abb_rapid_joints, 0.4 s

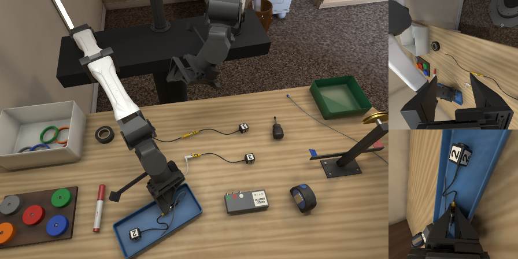R joints 20 79 29 29 87 -96, 733 -90 819, 63 29 -72, -64 -34 -69, 10. L joints 24 23 82 50 61 46, 411 22 995, 13 -59 -79, -22 76 -61, 75. Camera 913 -13 1532, -51 7 -85, 19 98 -3
T_ROB_R: MoveAbsJ [20.0,79.0,28.5,28.7,86.7,-95.9], vmax, fine, tool0;
T_ROB_R: g_MoveTo 9.9;
T_ROB_L: MoveAbsJ [24.1,23.1,82.2,50.2,60.9,46.2], vmax, fine, tool0;
T_ROB_L: g_MoveTo 75.0;

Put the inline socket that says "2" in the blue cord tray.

T_ROB_R: MoveAbsJ [20.0,78.8,29.4,27.4,86.7,-96.0], vmax, fine, tool0;
T_ROB_R: g_MoveTo 5.1;
T_ROB_L: MoveAbsJ [19.9,17.6,89.3,50.7,58.8,41.8], vmax, fine, tool0;
